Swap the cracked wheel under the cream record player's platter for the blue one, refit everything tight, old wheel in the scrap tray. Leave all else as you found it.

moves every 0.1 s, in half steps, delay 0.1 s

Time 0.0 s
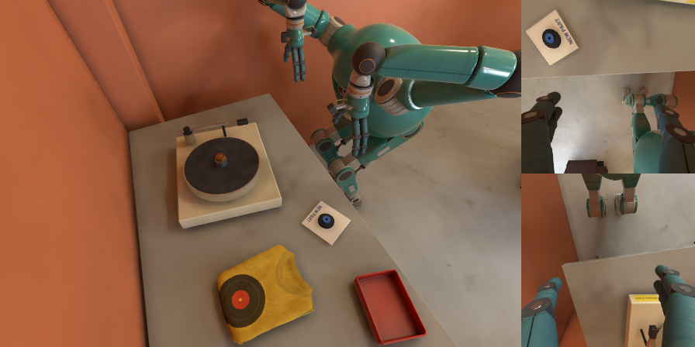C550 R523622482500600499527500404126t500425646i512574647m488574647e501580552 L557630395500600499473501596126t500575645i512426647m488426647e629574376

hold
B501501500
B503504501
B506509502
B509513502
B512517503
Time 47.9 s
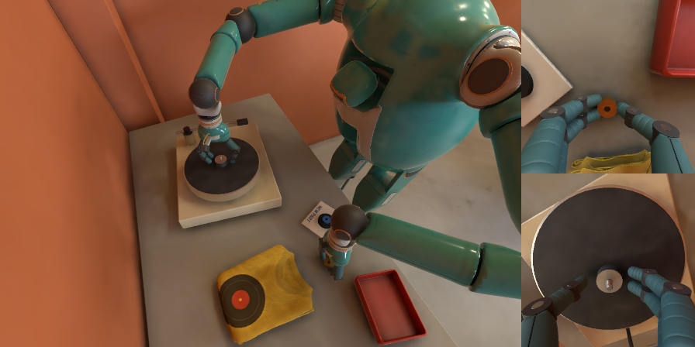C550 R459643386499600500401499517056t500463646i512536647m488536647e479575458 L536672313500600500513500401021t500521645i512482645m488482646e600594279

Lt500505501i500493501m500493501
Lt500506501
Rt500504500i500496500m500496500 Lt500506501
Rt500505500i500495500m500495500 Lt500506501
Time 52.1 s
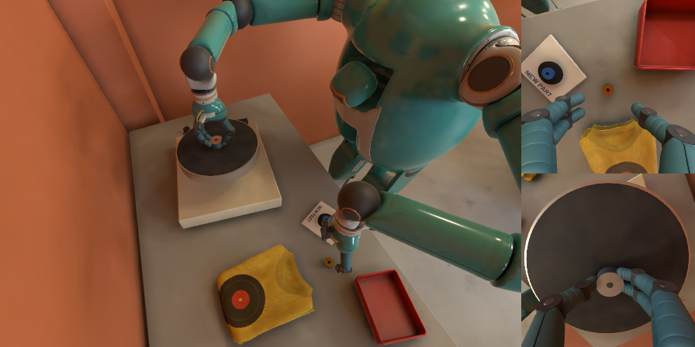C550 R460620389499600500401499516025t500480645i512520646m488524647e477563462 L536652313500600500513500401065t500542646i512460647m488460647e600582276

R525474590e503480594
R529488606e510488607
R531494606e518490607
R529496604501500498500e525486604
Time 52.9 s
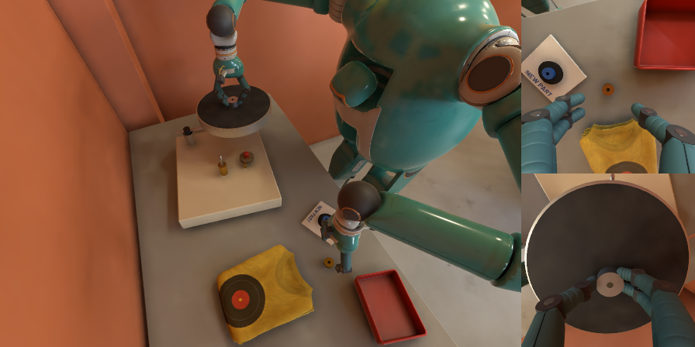C550 R471617433500600500401500517025t500480645i512520646m488524647e488556506 L536652313500600500513500401065t500542646i512460647m488460647e600583276

R527494605e568470591
R529496604e575464583
R529494606e584456577
R529492606e591452569
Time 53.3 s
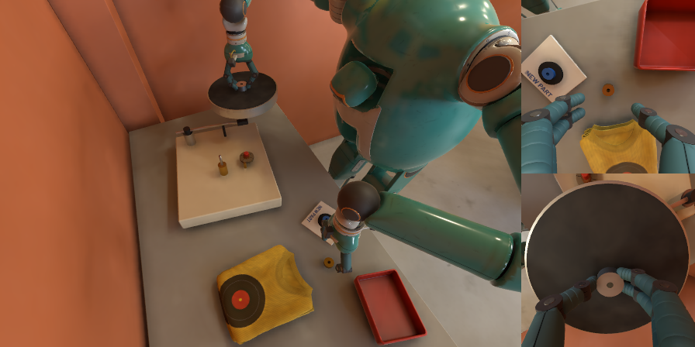C550 R478617456500600500401500516025t500480645i512520646m488524647e505548525 L536652313500600500513500401065t500542646i512460647m488460647e600583276

R529492606e598448558
R529496604
R527496603
R528508601
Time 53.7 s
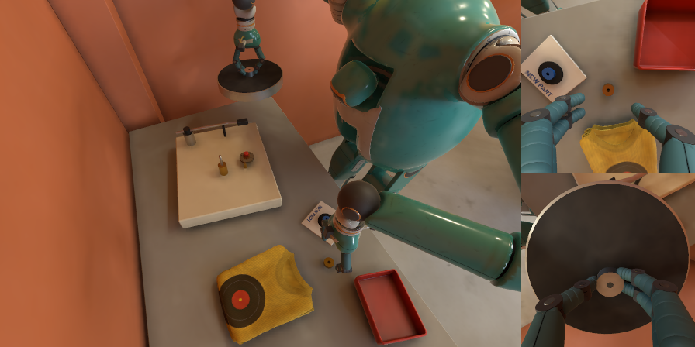C550 R483617476499600500401499516025t500480645i512520646m488524647e521540534 L536652313500600500513500401065t500542646i512460647m488460647e600582276

R526524594
R516544561
R507560527
R501570504
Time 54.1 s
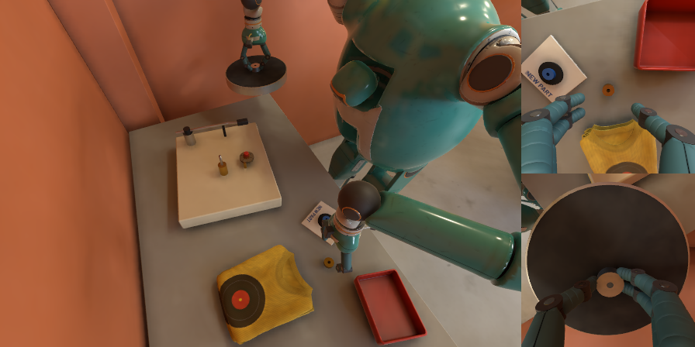C550 R487626492499600500401499517025t500480645i512519646m488524647e536531537 L536652313500600500513500401065t500542646i512460647m488460647e600583276

R500568500
R501566498
R502566499
R502566499
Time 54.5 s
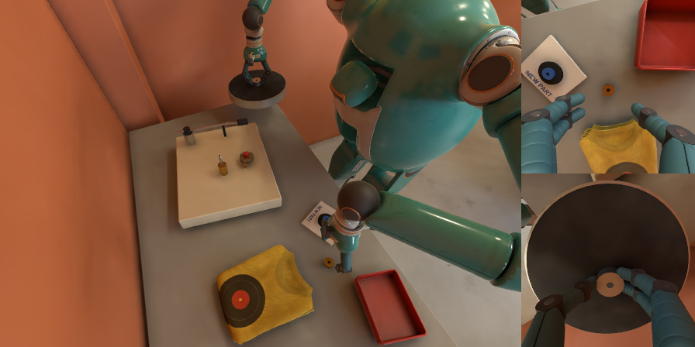C550 R487644492500600500401500517025t500480645i512519646m488524647e527540537 L536652313500600500513500401065t500542646i512460647m488460647e600583276

R501564498
R500558500
R502550501
R502536501
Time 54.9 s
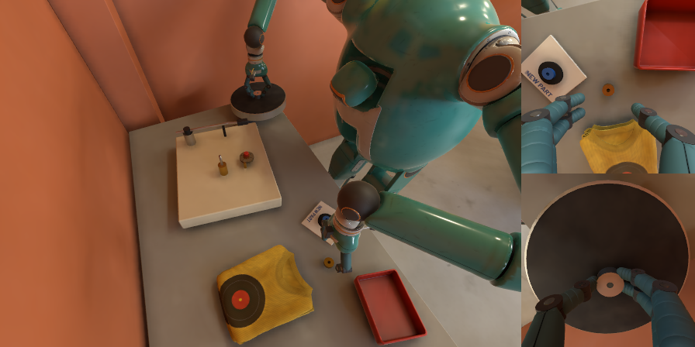C550 R487657492500600500401500517025t500480645i512519646m488524647e521546536 L536652313500600500513500401065t500542646i512460647m488460647e600583276

R502524501
R501516498
R501514498e487508494
hold
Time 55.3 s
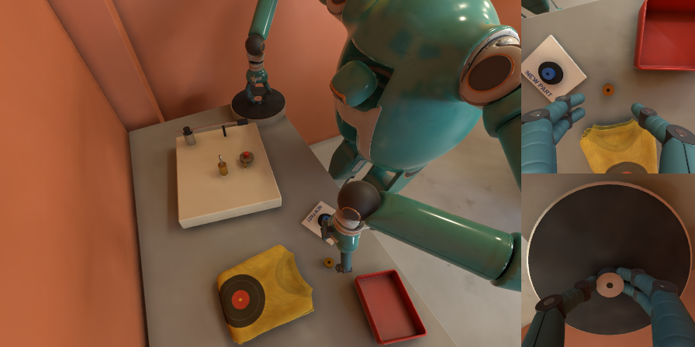C550 R487663492499600500401499517025t500479645i512519645m488524646e519551536 L536652313500600500513500401065t500542646i512460647m488460647e600582276

hold
hold
hold
R500500500 L498474501500502500500
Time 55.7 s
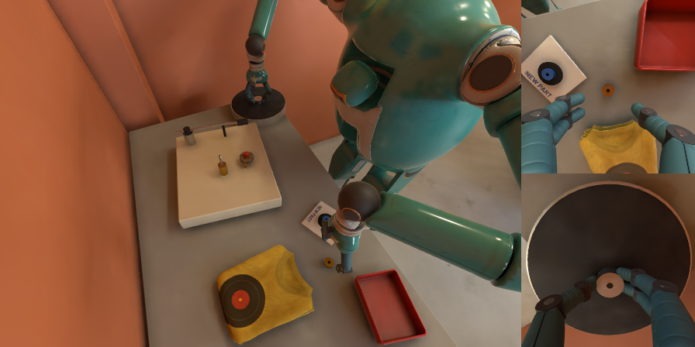C550 R487663492499600500401499517025t500480644i512519645m488524646e518551535 L536652313500600500513500401065t500542646i512460647m488460647e600583276

Rt500532483i500476490m500470488 L494450507500506500500t500499500
R500500500t500512496i500491497m500489497 L477436531500520500500t500492499i500506499m500506499
Rt500499500i500501500m500501500 L461438560500536500500t500498500i500502500m500502500
Rt500498500i500502500m500502500 L447454581500550500500t500489499i500509499m500508499
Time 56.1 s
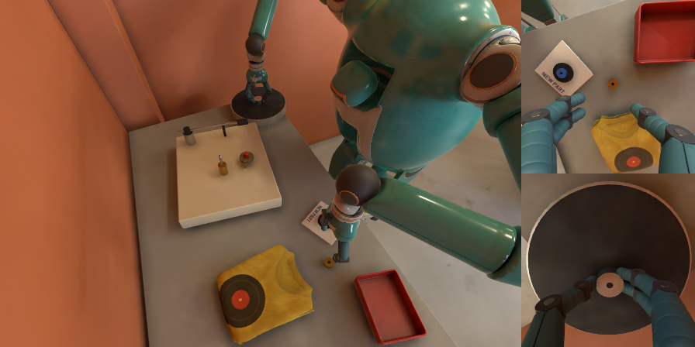C550 R487663492499600500401499517027t500478645i512520646m488525647e518551535 L532640320500600500498500400057t500537645i512463646m488463646e592581276

Rt500497500i500503500m500503500 L439474593500556500500t500502500i500499500m500499500
Rt500497500i500504500m500503500 L436488596500560500500m500499500
Rt500489500i500513500m500510500 L435494598500562500500
Rm500508500 L435498598500560500500
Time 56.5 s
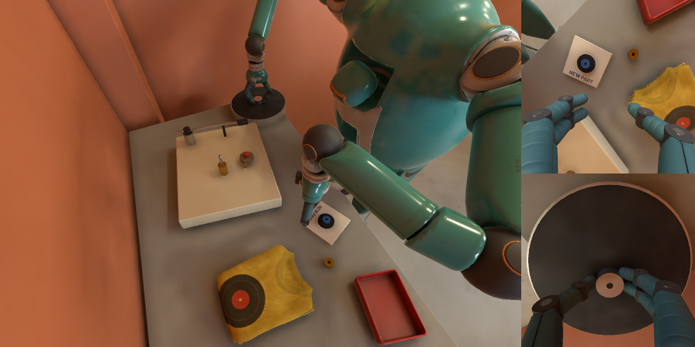C550 R487663492499600500401499517037t500473645i512525646m488529647e518551535 L518637340500600500455500411058t500538645i512463646m488463646e568587286

Ri500509501m500505500 L435500598499560502500
L438500597499560502500
R500496500 L438498597499560502500
R500486500 L435498598502560501500
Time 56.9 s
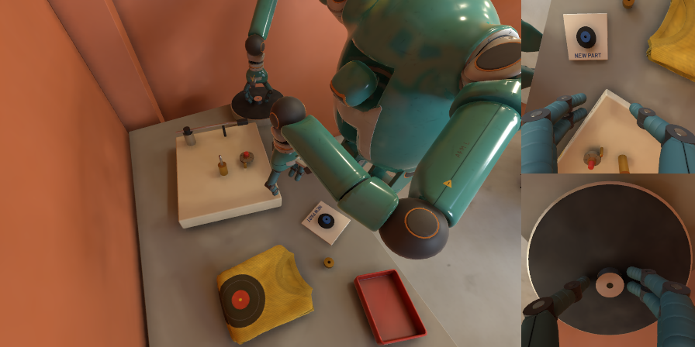C550 R487662492500600500401500517052t500465645i512534647m488534647e518551535 L504636361500600499420500440059t500539645i512462646m488462646e547589302

R500474500 L436498596502560501500
R500460500 L436500596501560502500
R501452498 L436500596499560502500
R500452500 L438498595499560502500
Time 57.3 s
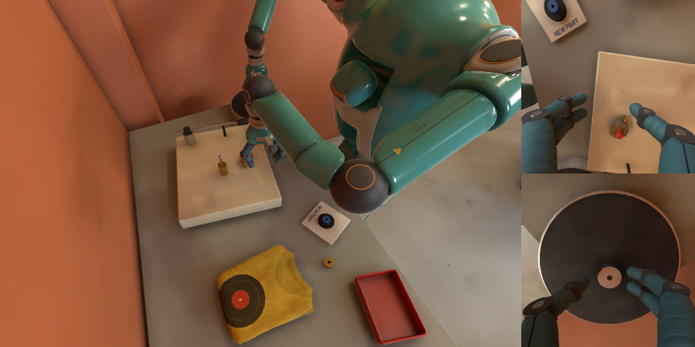C550 R487655492499600500401499517052t500465645i512534647m488534647e522546536 L490636383501600500402501481059t500539645i512462646m488462646e531585322

R500458500 L441498592501556502500
R500476500 L453500574501546502500
R501492498 L467500551499534502500
L482500526501518502500
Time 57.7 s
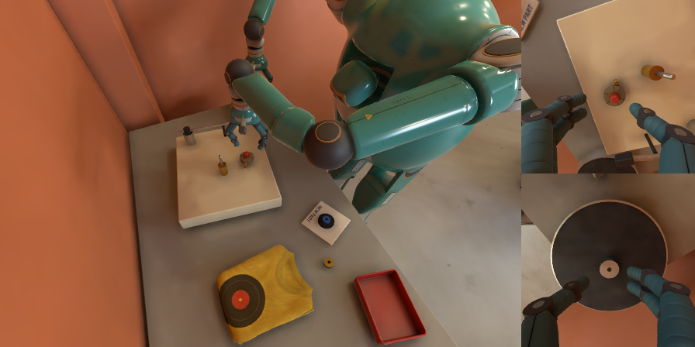C550 R487649492500600500401499517052t500465645i512534647m488534647e524542536 L480636399500600500401501516059t500539645i512462646m488462646e524581340

L493500509
R500500500
L501498498500500500500
hold
L500500500
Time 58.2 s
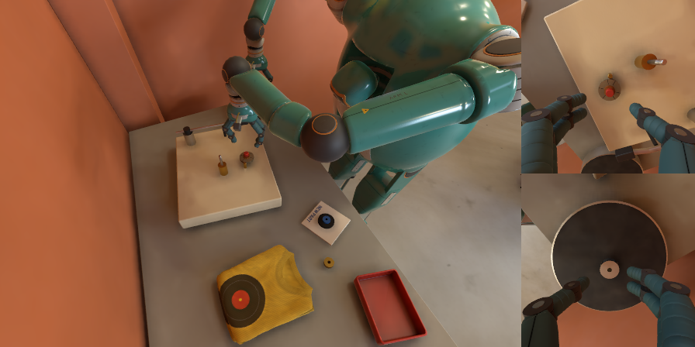C550 R487649492499600500401499517052t500465645i512534647m488534647e524542536 L479636400500600500402500518059t500539645i512462646m488462646e524581340

hold
hold
R501502502
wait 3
Rt500498501i500502500m500502500
Rt500488503i500511502m500511502
Rt500475504i500526503m500526503
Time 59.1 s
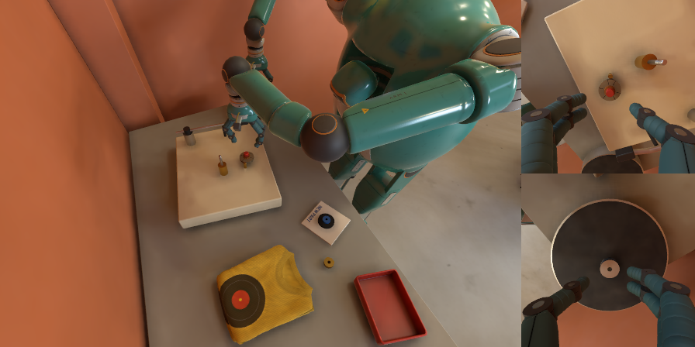C550 R487649493500600500401499517054t500464645i512535647m488535647e524542536 L479636400500600500402500518059t500539645i512462646m488462646e524581340

Rt500466500i500534500m500534500
Rt500470498i500528498m500528498
Ri500518497m500518497
Rt500492498
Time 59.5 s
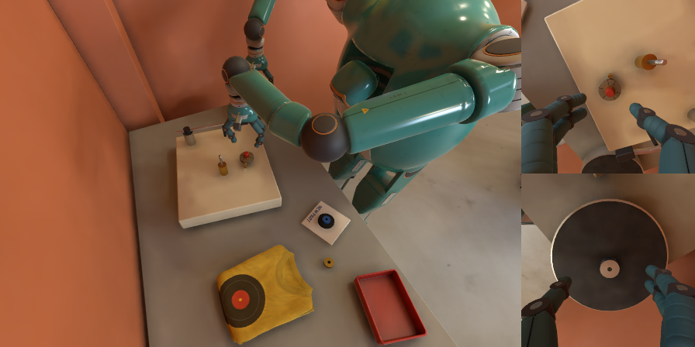C550 R487649493499600500401499517122t500429647i512568648m488569648e524542536 L479636400500600500402500518059t500539645i512462646m488462646e524581340

hold
hold
Rt500508500i500491500m500491500 L496522499
Rt500511500i500488500m500488500 L494546498
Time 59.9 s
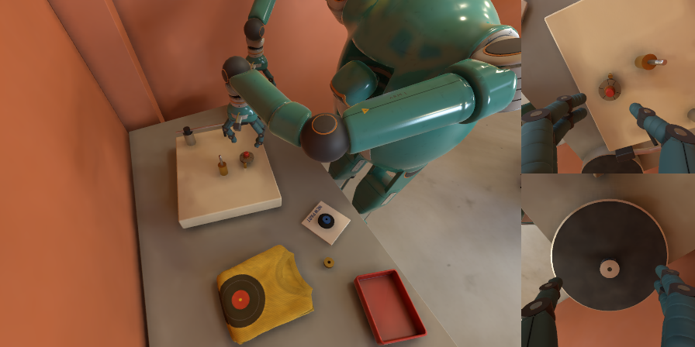C550 R487649493499600500401499517126t500426646i512574647m488574647e524542536 L479636400500600500402500518059t500539645i512462646m488462646e524581341

Rt500511499 L494562498
Rt500509499i500491499m500490499 L494564498
Rt500507499i500490499m500490499 L494560498
Rt500506500i500489500m500489500 L498554499
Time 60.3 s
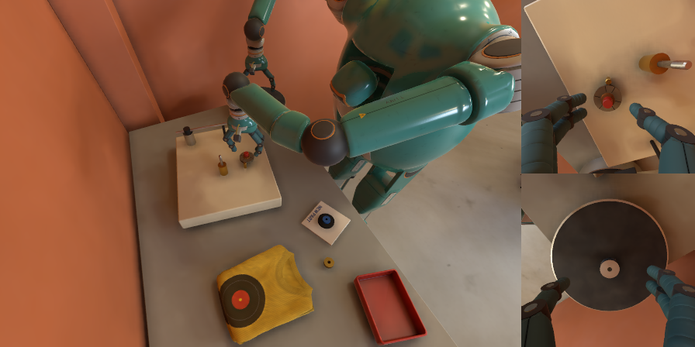C550 R487649493500600500401500517106t500438646i512561647m488561647e524542536 L477648399500600500402500518059t500539645i512462646m488462646e525586342

Rt500505500i500489500m500488500 L500542500
Rt500506500i500488498m500488497 L500528500
Rt500507500i500488495m500488494
Rt500508500i500488489m500487488 L500506500
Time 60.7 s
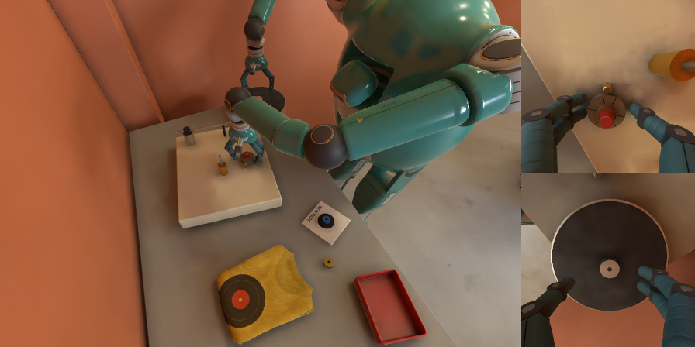C550 R487649493499600500401499517083t500446646i512546646m488545645e524542536 L477657399500600500402500518060t500539645i512462646m488462646e526590344

Rt500509499i500487486m500487487
Rt500509496i500489489m500489490 Li500501501
R498500499t500509492i500489493m500490494
Rt500509489i500491498m500492498 L500500500500500500500m500500501
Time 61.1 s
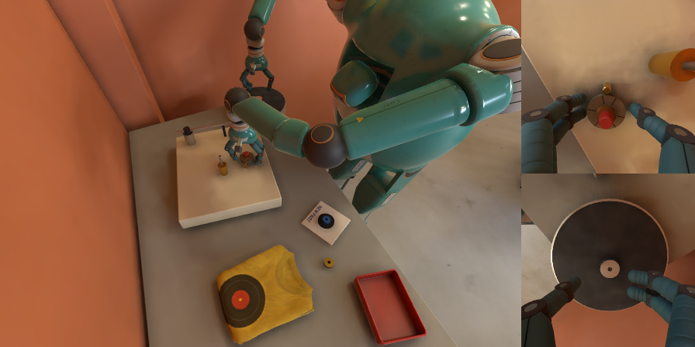C550 R488649493500600500401500517057t500456643i512530632m488530632e524542536 L477657399501600500402501518060t500539645i512462646m488462646e526590344

Rt500512487i500494499 L500490500499500498500
Rt500510491i500496500 L500484500499500496500t500495500i500505500m500505500
Rt500508495
Rt500506499 Li500505500m500505500
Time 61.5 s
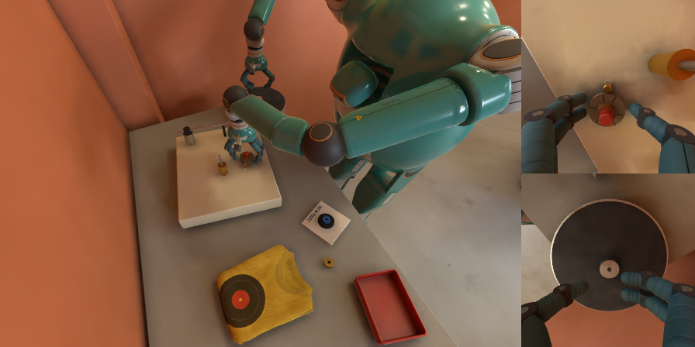C550 R487649493499600500401499517036t500470630i512523631m488523631e524542536 L477655399503600500402503518056t500537645i512464647m488464647e526589345

Rt500506500 L500500500t500495500i500505500m500505500
Lt500495500i500505500m500505500
Li500505500m500505500
Lt500496500i500505500m500501500
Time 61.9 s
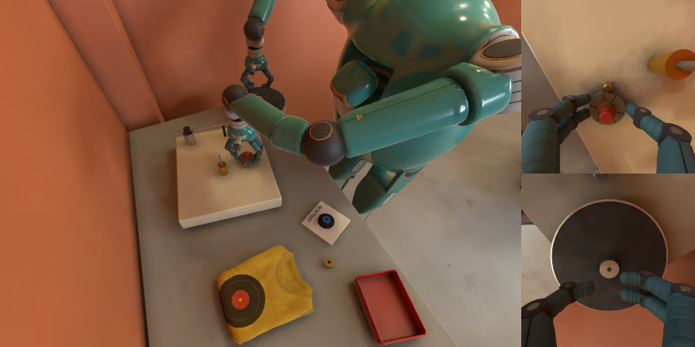C550 R487649493499600500401499517030t500476630i512522631m488523631e524542536 L477655399503600500402503518045t500531645i512469647m488469647e526589345

Lt500495500i500500499
Lt500497499i500503499m500503499
Lt500489497i500509498m500511498
Lt500482494i500517496m500517496
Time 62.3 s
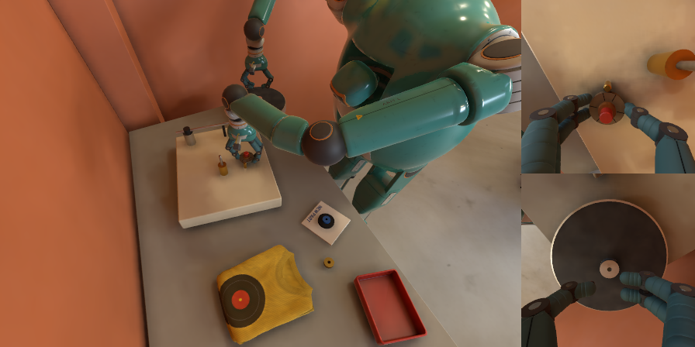C550 R487649493499600500401499517029t500476630i512522631m488523631e524542536 L477655399503600500402503518042t500529645i512470646m488469647e526589345

Lt500480493i500518495m500519495
L498500499499500496500t500479493m500519495
L498500501497500489500
L498500501496500484500i500516496
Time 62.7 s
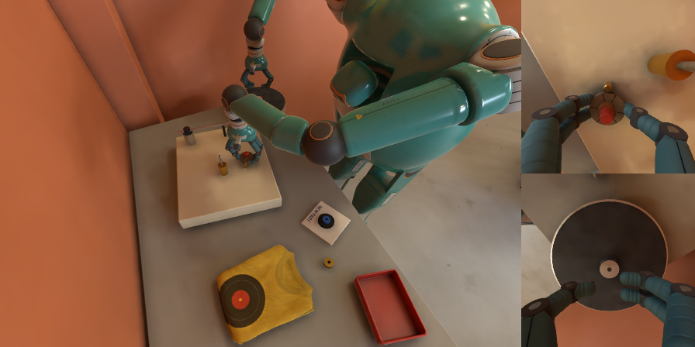C550 R487649492499600500401499517029t500476630i512522631m488523631e524542536 L477655399504600499402504518039t500528645i512473646m488471646e525589346

L498498501497500482500
hold
L500496500501500504500
L500494500504500516500
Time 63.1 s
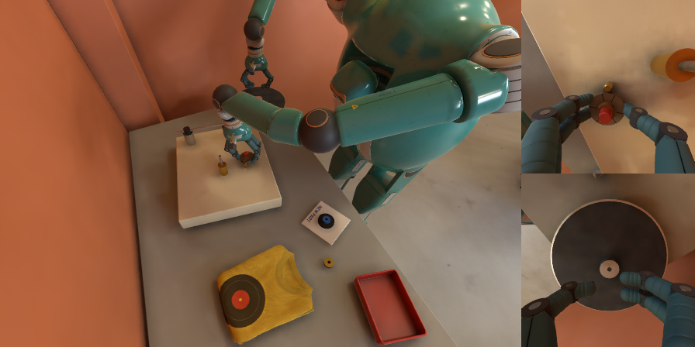C550 R487649493500600500401499517029t500476630i512522631m488523631e524542536 L477655399514599497403514518039t500527644i512472646m488471647e525587351

L501494498503500518500
L502496501503500513500
hold
hold
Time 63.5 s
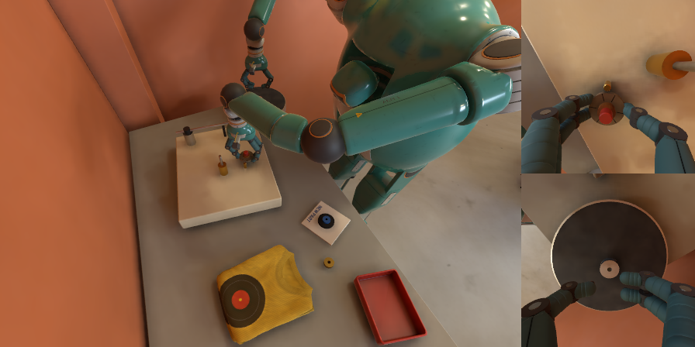C550 R487649493499600500401499517029t500476630i512522631m488523631e524542536 L477654399503600499402503518039t500527645i512472646m488471647e525588345

hold
L500494500t500484495i500514496m500516496
L500486500t500486496i500512497m500514496
L500482500t500488497i500510498m500512497
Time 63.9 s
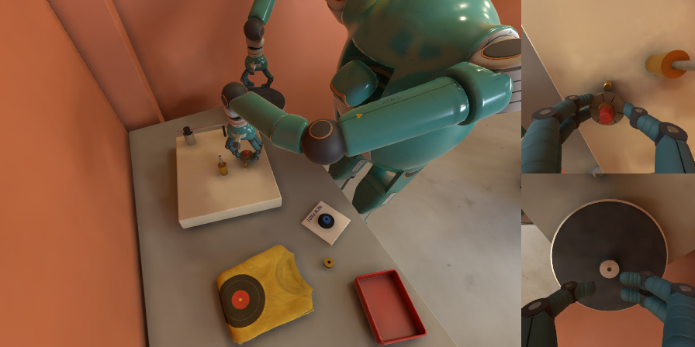C550 R487649493500600500401499517029t500476630i512522631m488523631e524542536 L477653399503600500402503518039t500527645i512472646m488471647e525588345

L500482500t500489498i500509498m500511498
L500480500t500490498
L498480499t500490498i500508499m500510498
Lt500490498i500507499
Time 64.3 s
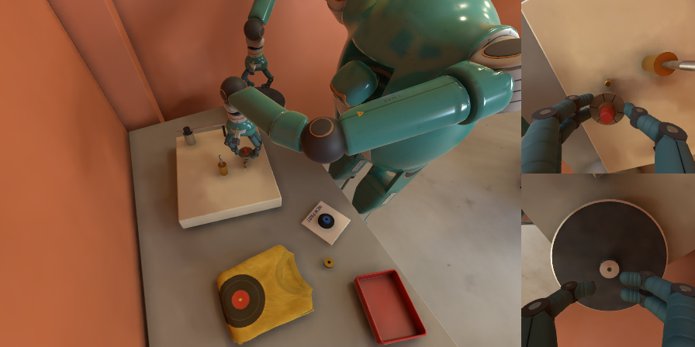C550 R487649493499600500401499517029t500476630i512522631m488523631e524542536 L477649399503600500402503518040t500529645i512473646m488471647e525586344

L500498500t500491498m500509498
hold
hold
L507488491499502502500i500506499m500508498
L516476480501506502500
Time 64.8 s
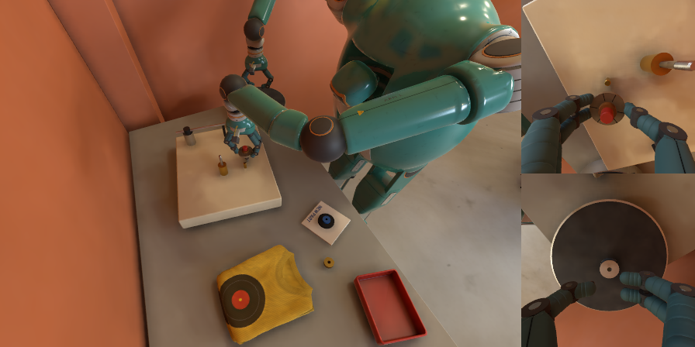C550 R487649493500600500401500517029t500476630i512522631m488523631e524542536 L477648399503600500402503518040t500529645i512473647m488471647e525585343

L532480459502512501500
R502500494 L548492441501518498500
R509500475 L555500430501522498500
R518500451 L558500427500524500500e535510412
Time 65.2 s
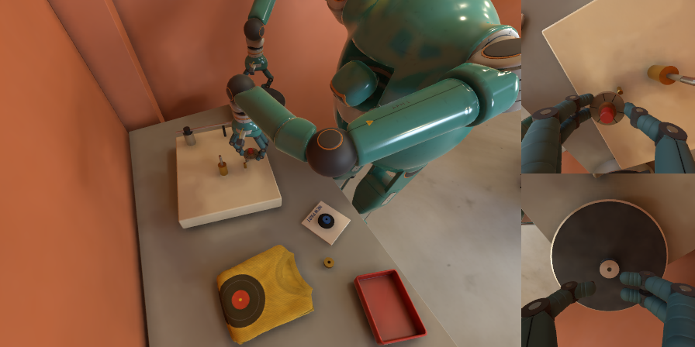C550 R488649492500600500401500517029t500476630i512522631m488523631e524543536 L485644389502600500404502529040t500529645i512472647m488471647e529585327

R528500423 L561500423500524500500e540510414
R534500399 L561500423500522500500
R536500385 L559498423498522499500
R538502384 L560500425499524498500
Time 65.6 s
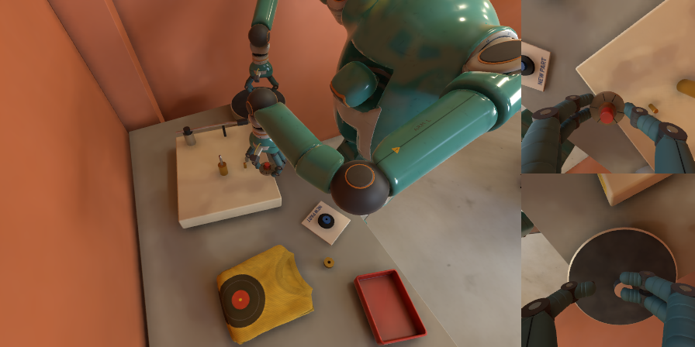C550 R494649473500600500401499517029t500476630i512522631m488523631e513552532 L498644373501600499411501545040t500529645i512472647m488471647e539585308

R540500385e419570440 L560500425501524498500
R540500385e417572423 L560500425501524498500
R540500385e419574409 L558504425501524498500
R540502385e424576394 L558508427501522498500
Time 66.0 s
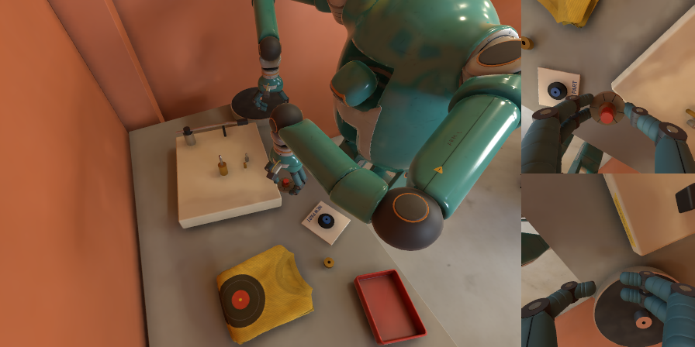C550 R503649448500600500401500516029t500476630i512522631m488523631e495569516 L511644356502600499420502561040t500529645i512472647m488471647e553583293

R538500384e434570380 L555506428500522500500
R538500384e446562371 L557508429498522499500
R540500385e460552367 L557512431500522500500
R542502385e473546364 L554516432500522500500
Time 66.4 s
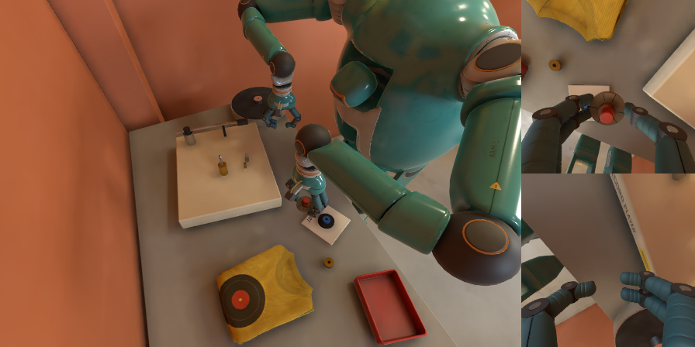C550 R511649423500600501401500517029t500476630i512522631m488523631e483582488 L524646341502600498432502573040t500529645i512472647m488471647e570578282

R542502385e486538363 L552516431500520500500
R540500385e498530367 L554516432501520498500
R540500385e509522370 L554516432500520500500
R541500383e520516375 L554516432500522500500
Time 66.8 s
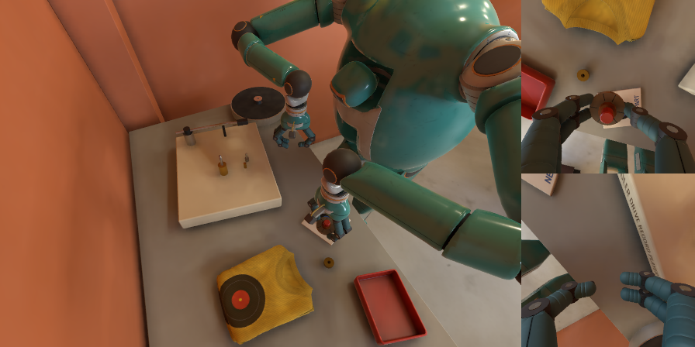C550 R519649401500600501401500517029t500476630i512522631m488523631e482588466 L534649328502600499443502582040t500529645i512472647m488471647e583574276

R540500385498502501500e529512381 L554516432498522499500
R540500385e536506385 L554516434500522500500
R540502386 L554516434500520500500
R540500385 L554516432500520500500
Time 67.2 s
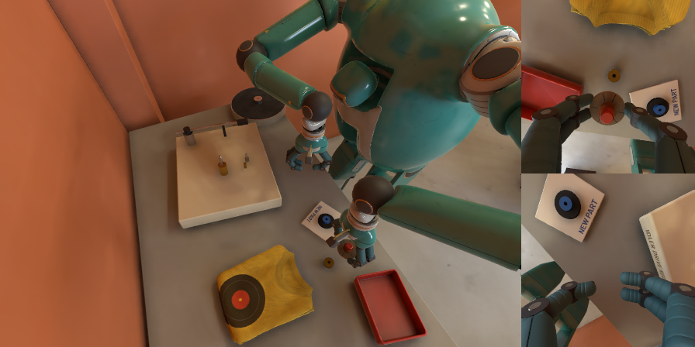C550 R529649373500600501402500518029t500476630i512522631m488523631e490591433 L547653311501600498458502591040t500529645i512472647m488471647e604563274

R540506386 L554516432500522500500
R537516398 L554516432500522500500
R524530430 L552514433500520500500
R512540464 L548514439500518500500
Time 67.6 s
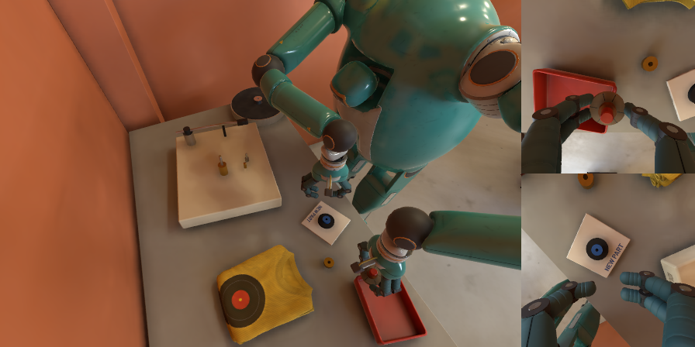C550 R538652350500600501402500518029t500476630i512522631m488523631e503591415 L559657296501600498473502596040t500529645i512472647m488471647e616554275

R504528487 L541512449498516501500
R501510498 L529508462498512501500
L516504480500508500500
L506502493
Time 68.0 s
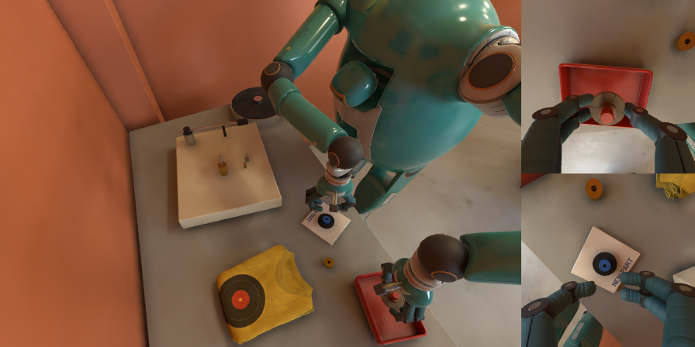C550 R538657347500600500402500518029t500476630i512522631m488523631e505593414 L567659286500600497484503599040t500529645i512472647m488471647e620549277

hold
hold
hold
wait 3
R504522495 L499518502
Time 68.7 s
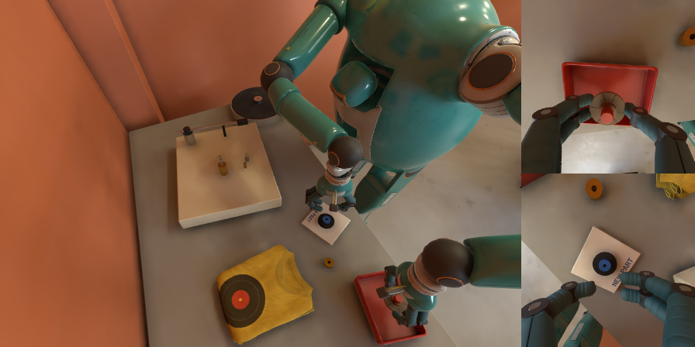C550 R538657347500600500402500518029t500476630i512522631m488523631e504593414 L567659286501600498485502599040t500529645i512472647m488471647e620550277

R507544491e515514492 L499534502
R508558492e519520491 L500544500
R506558493 L501542498
R505546495 L500534500
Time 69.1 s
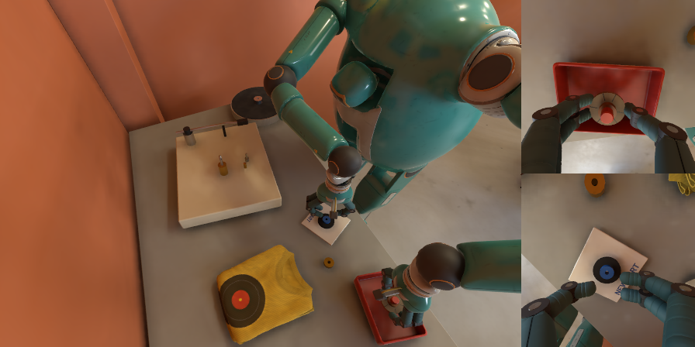C550 R540666346500600500402500518029t500476630i512522631m488523631e508597412 L567666286501600498485502599040t500529645i512472647m488471647e617556275

R502532499 L500524500
R502522501 L499518502
R500518500 L500516500
R500510500
